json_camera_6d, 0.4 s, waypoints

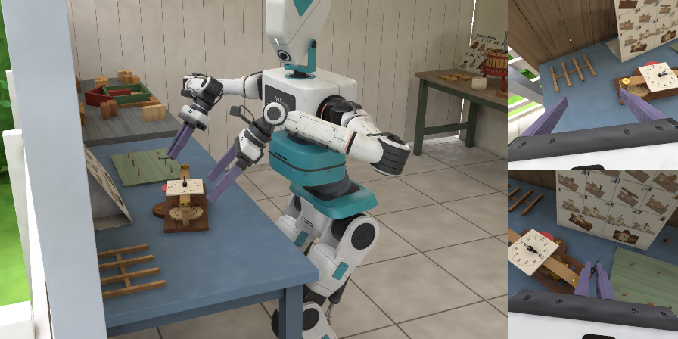R -275 -53 1967, -52 86 -2, -53 -30 79, 12. L -111 44 1553, -65 72 23, -7 -36 93, 127. Base. Camera 784, -1 -93 -36
{"right": {"position": [-0.275, -0.053, 1.967], "rotation": [-0.673, -0.421, -0.609, -0.528, -0.303, 0.793], "gripper": 0.012}, "left": {"position": [-0.111, 0.044, 1.553], "rotation": [-0.757, -0.590, -0.280, -0.066, -0.357, 0.932], "gripper": 0.127}, "base": [0.000, 0.000, 0.000]}

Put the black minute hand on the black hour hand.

{"right": {"position": [-0.227, -0.021, 1.824], "rotation": [-0.699, -0.445, -0.561, -0.466, -0.311, 0.828], "gripper": 0.000}, "left": {"position": [-0.111, 0.044, 1.553], "rotation": [-0.757, -0.591, -0.280, -0.064, -0.359, 0.931], "gripper": 0.127}, "base": [0.000, 0.000, 0.001]}
